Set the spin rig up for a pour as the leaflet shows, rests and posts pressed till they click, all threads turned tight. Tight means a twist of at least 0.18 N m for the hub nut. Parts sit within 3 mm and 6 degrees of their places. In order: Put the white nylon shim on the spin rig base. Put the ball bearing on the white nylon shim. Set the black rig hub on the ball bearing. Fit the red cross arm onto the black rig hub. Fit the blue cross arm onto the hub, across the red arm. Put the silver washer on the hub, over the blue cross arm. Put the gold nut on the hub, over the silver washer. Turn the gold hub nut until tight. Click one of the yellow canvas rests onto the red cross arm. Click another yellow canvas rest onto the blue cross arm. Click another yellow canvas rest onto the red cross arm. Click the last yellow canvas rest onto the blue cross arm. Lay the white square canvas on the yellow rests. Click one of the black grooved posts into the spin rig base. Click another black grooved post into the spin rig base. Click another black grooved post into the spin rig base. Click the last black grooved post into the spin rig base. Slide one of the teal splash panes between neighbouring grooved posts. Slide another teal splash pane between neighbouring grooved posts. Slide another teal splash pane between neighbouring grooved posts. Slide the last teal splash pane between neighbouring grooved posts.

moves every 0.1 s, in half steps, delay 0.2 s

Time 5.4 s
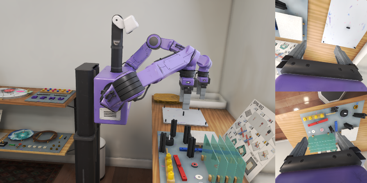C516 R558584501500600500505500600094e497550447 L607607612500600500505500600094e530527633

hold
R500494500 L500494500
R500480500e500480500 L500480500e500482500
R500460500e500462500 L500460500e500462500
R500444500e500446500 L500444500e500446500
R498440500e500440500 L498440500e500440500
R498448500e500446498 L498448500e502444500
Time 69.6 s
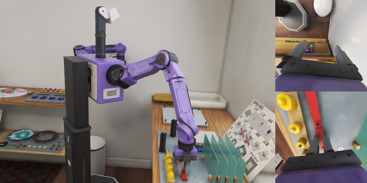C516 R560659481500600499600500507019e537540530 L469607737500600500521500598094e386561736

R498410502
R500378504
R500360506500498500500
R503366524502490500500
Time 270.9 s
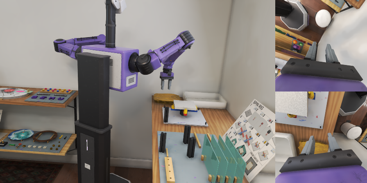C516 R563620687500600501403500477044e575520619 L431592745500600500477500597033e356548709

R606500376498550498500e515518371
R597500371498550498500e505522368
R587500365498548498500e495522366
R575500366498546500500e483514377
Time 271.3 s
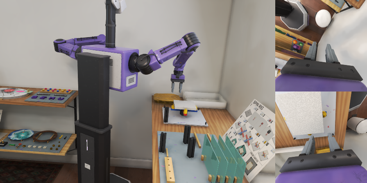C516 R583620667500600501400500507044e579522594 L431592745500600500477500597033e356548709

R561502369496544502500e454452430
R551504365496544502500e420384504
R551502357496548500500e397348558
R550494349498552496500e394358574
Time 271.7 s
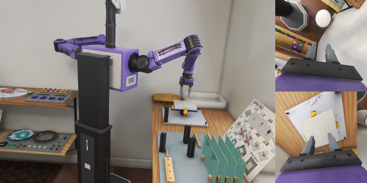C516 R593621648498600501404498529044e575519580 L431592745500600500477500597033e356548709

R546490345500554494500e407394565
R538490340500552494500e427426550
R525494336500550496500e444450537
R513496337498550498500e455466526
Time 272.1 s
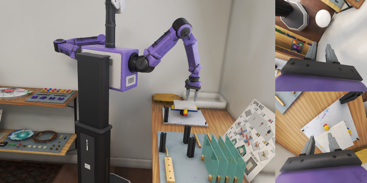C516 R599620625499600501416499554044e560500590 L431592745500600500477500597033e356548710

R500498340498550500500e465476518
R486498343498550500500e473482511
R474498343498550500500e480486505
R462500344498550500500e484490501
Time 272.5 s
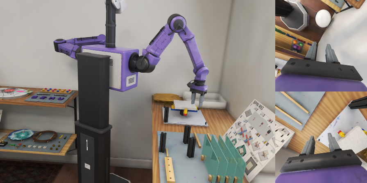C516 R601620604500600501430499571044e555496592 L431592745500600500477500597033e356548710

R454500344498550500500e488492497
R442500349498550500500e492496494
R432500355498550500500e496498492
R419500362500550500500e497500490
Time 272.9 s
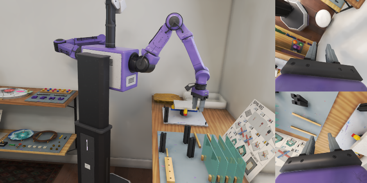C516 R595620577500600500454500589044e552494591 L431592745500600500477500597033e356548710

R409502367500550500500e501504486
R401504373500550500500e505506484
R394504381498550502500e509508480
R384506390498550502500e513512477
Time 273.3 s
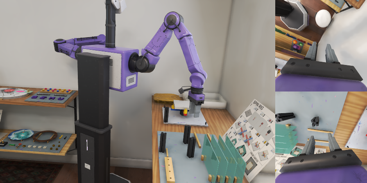C516 R583620556501600501479499598044e551494589 L431592745500600500477500597033e356548710

R376508398498550502500e517514475
R367512409498548502500e522520471
R362514421500548502500e528526466
R364518433500546502500e534534462
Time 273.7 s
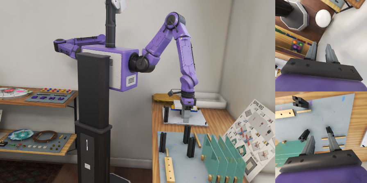C516 R568621542501600500501500600044e552495586 L431592745500600500477500597033e356548710

R375524449500542502500e540540458
R400526463498532502500e540542462
R429528478498522502500e536538468
R459522488e525530479
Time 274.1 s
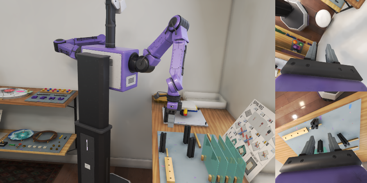C516 R549623531501600501525499597044e557500580 L431592745500600500477500597033e356548710

R480514495e515518489
hold
R498502500500502500500
hold
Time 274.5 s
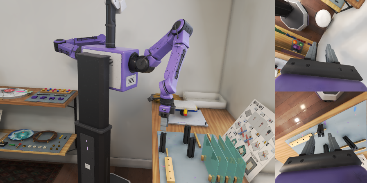C516 R542627529500600500532500595044e561505576 L431592745500600500477500597033e356548710

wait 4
R500500502
hold
hold
hold
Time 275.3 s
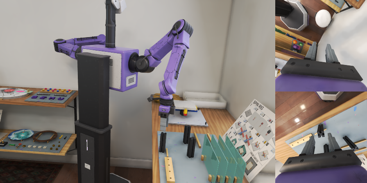C516 R542627529500600500533500595044e561505576 L431592745500600500477500597033e356548710

R500510500e508508496
R498522500500502500500e515520487
R498542500500504500500e527536477
R498556498e532548470
R500556498e531550472
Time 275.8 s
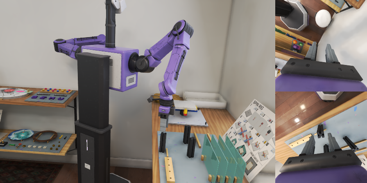C516 R541629529500600500533500594044e563507575 L431592745500600500477500597033e356548710

R500550500e527544477
R500536500e521534485
R500526500e518526491
R500516500e512518495
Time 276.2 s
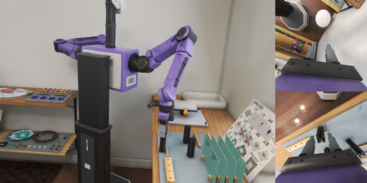C516 R541637529500600500534500594044e568514571 L431592745500600500477500597033e356548709

hold
hold
hold
hold
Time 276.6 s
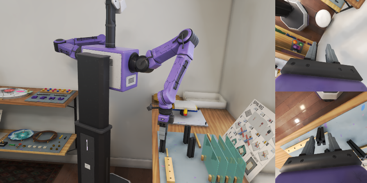C516 R541639529500600500534500594044e569516570 L431592745500600500477500597033e356548710

R500500500500500500460
R500500500500500500460
R500500500500500500464
hold
R500498500
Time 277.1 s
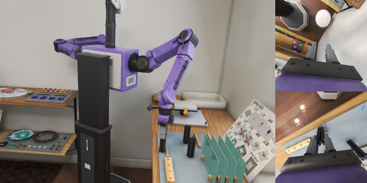C516 R541639529500600500534500594025e569516570 L431592745500600500477500597033e356548710

R500484500e507496516
R500464500e514494535
R500428500e524490571
R502396500e527486599
R512372503e518476615
R528362507500498500500e504468620
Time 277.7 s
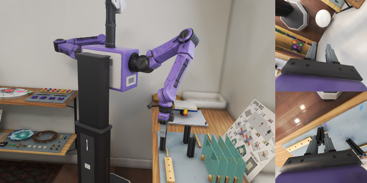C516 R541635529500600500534500594025e571516574 L431592745500600500477500597033e356548710

R559374513502496500500e490464619
R589392519502494500500e484468615
R618418530502492500500e475470603
R634440539500492502500e473476594
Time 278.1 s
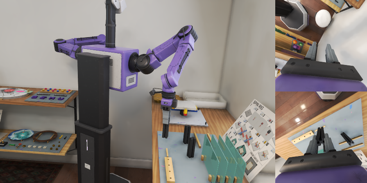C516 R546614530500600499533500594025e571510596 L431592745500600500477500597033e356548710

R641460551500490500500e474484583
R641474561500490500500e478492575
R640484571500490498500e482500571
R636492579502490498500e483504565
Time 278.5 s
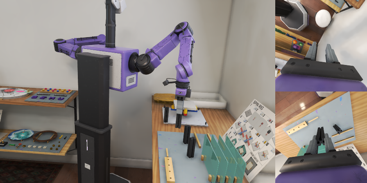C516 R566605536499600500529501596025e568507610 L431592745500600500477500597033e356548710

R631496589502490498500e483506563
R625498598502490500500e483508561
R620498606500490500500e481508559
R614500612500490500500e481510559
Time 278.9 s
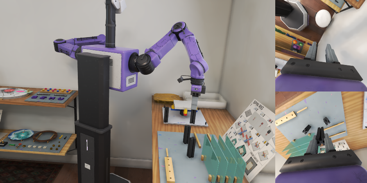C516 R586603548500600500524500597025e565508620 L431592745500600500477500597033e356548709

R606500621502490498500e477510557
R599500627502490498500e477512555
R591500631502490498500e475512553
R583500636502490498500e475514553
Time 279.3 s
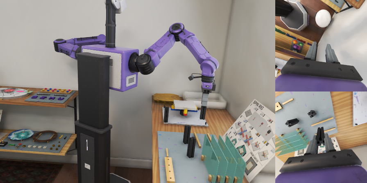C516 R602603565499600499519501598025e562510629 L431592745500600500477500597033e356548710

R575502640502490498500e475514551
R568506645502490500500e475518549
R558514647502490500500e476520547
R550526646500490500500e478526547
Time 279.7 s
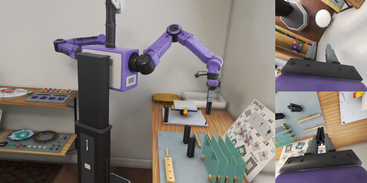C516 R613603582500600500515501599025e559512635 L431592745500600500477500597033e356548710

R540544642500490498500e484532547
R531562633500490498500e492540542
R522578609502492500500e502544536
R514586581502494500500e511548525
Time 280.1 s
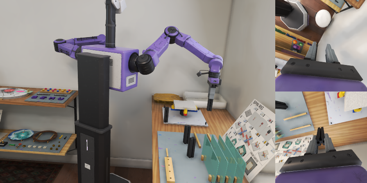C516 R622608607500600499509501600025e555517645 L431592745500600500477500597033e356548710

R509576550e515540517
R503560524
R501536510
R498518502
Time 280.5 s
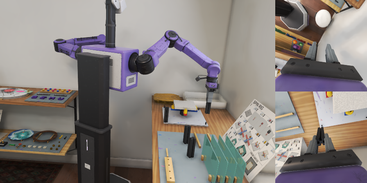C516 R624619619499600499506501600025e556523648 L431592745500600500477500597033e356548709

hold
hold
hold
hold
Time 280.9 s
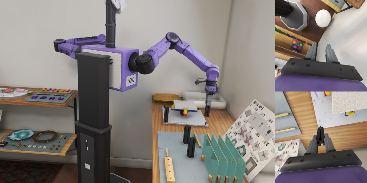C516 R624623620500600500506500600025e558525648 L431592745500600500477500597033e356548709

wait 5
R498512496
R498526494
R498542492
R500552494502502498500
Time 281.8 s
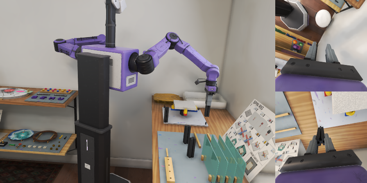C516 R624623620500600500506500600025e558525648 L431592745500600500477500597033e356548709

R502548496
R500538500
R500528500500500500500e508520504
R500522500
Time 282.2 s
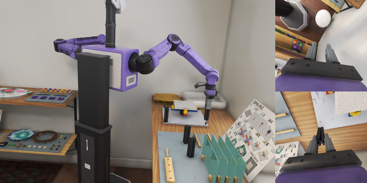C516 R623630619500600500506499600025e560528648 L431592745500600500477500597033e356548709

R500518500
R500516500
hold
hold
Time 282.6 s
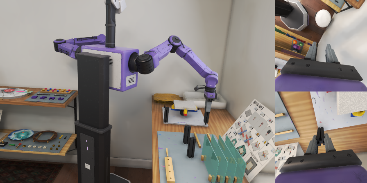C516 R623634619500600500506500600025e562530648 L431592745500600500477500597033e356548710

hold
R502506500
R502496500
R502480500
R500466500
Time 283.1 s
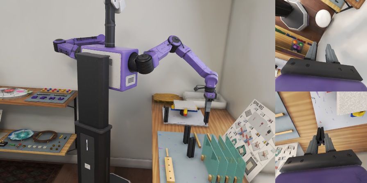C516 R623634619501600500506500600025e562530648 L430592745500600500477500597033e356548709

R500450500
R496446500e480474503
R498452500
R500464500
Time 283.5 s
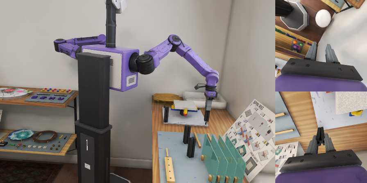C516 R624630619500600501506499600025e560528648 L431592745500600500477500597033e356548710

R502478500
hold
hold
hold
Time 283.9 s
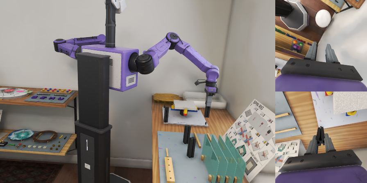C516 R624624619500600500506499600025e558525648 L431592745500600500477500597033e356548710

hold
hold
hold
R500512500
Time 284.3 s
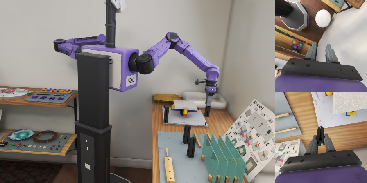C516 R623623619500600500506500600025e558524648 L431592745500600500477500597033e356548709

R500526500
R500542500
R500552500
R500548500
R500538500e510524503
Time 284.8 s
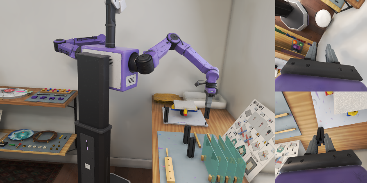C516 R623628619500600500506500600025e560527648 L431592745500600500477500597033e356548709

R500528500
R500522500
R500518500
R500516500
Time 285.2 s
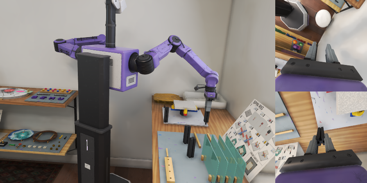C516 R624634619500600500507500600025e561530648 L431592745500600500477500597033e356548709

hold
hold
hold
hold
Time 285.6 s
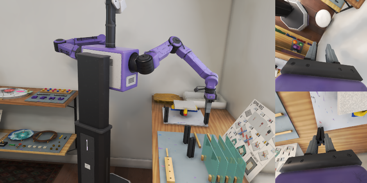C516 R624636619500600500506500600025e562531648 L431592745500600500477500597033e356548710

R498506500
R498514500
R500520500
R500522500
R500520500
R498520500
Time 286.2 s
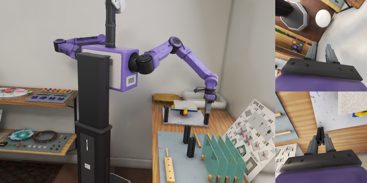C516 R624637619501600500507500600025e562532648 L431592745500600500477500597033e356548710

hold
R500520500
hold
hold
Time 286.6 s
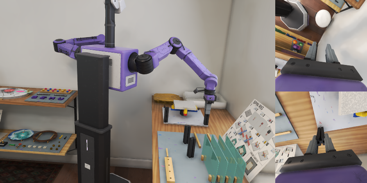C516 R623638619502600500507500600025e563533648 L430592745500600500477500597033e356548709

hold
hold
hold
R498510500
